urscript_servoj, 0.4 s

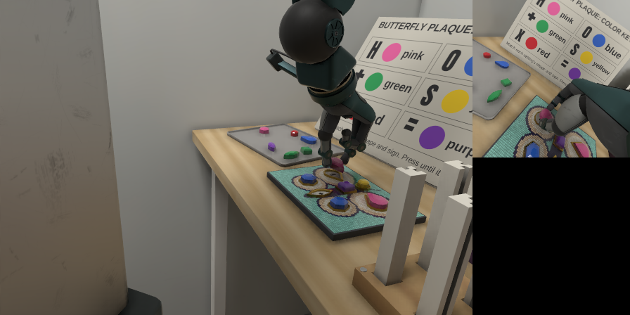R joints 31 88 109 -56 17, 408 -179 44, 13 13 -98, 71 -70 0, 10, tips 15 29 124, 16 65 125, 7 44 67. Torso joints 940. Base. Camera -175 -226 262, 87 33 -37, 37 -93 3
servoj([0.5392, 1.5429, 1.9086, -0.9775, 0.3015])
rq_move(228)
set_thumb([0.015, 0.029, 0.124])
set_index([0.016, 0.065, 0.125])
set_middle([0.007, 0.044, 0.067])
set_torso([0.940])
set_base([0.000, 0.000, 0.0000])

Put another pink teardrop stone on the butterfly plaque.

servoj([0.5393, 1.5786, 1.8700, -0.9758, 0.3014])
rq_move(255)
set_thumb([0.016, 0.034, 0.123])
set_index([0.016, 0.060, 0.124])
set_base([0.000, 0.000, -0.0002])
